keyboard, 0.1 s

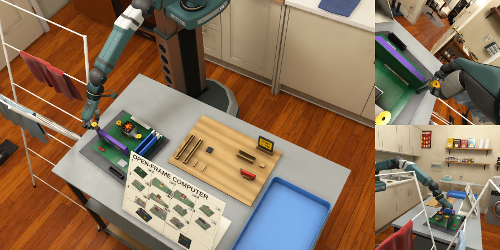R -555 1427 1022, -3 100 2, -59 0 -81, 15, tips 13 34 124, 24 64 125, 6 65 125. Base. Camera 1547, -8 82 57, 100 9 0

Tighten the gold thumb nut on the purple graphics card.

> k1 e3 l2 x15
